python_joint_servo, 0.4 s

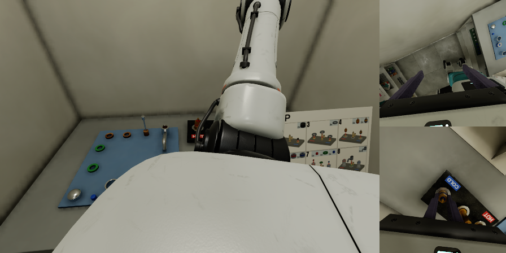R joints 11 123 -109 72 6 51 122, -43 -750 951, 0 0 -100, 72 70 0, 26. L joints 165 31 -119 82 -31 115 -133, 316 199 1378, 0 0 -100, 0 -100 0, 128. Torso joints 406. Base. Head -79 37. Camera 86 -85 1390, 15 -79 -60, -98 -18 0
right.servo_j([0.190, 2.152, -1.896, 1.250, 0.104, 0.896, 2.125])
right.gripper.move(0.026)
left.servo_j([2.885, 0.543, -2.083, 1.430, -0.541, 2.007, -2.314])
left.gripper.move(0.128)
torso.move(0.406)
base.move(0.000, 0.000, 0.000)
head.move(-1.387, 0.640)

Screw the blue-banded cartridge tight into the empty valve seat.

right.servo_j([0.179, 2.150, -1.897, 1.254, 0.126, 0.894, 2.174])
right.gripper.move(0.044)
left.servo_j([2.884, 0.542, -2.083, 1.429, -0.540, 2.008, -2.315])
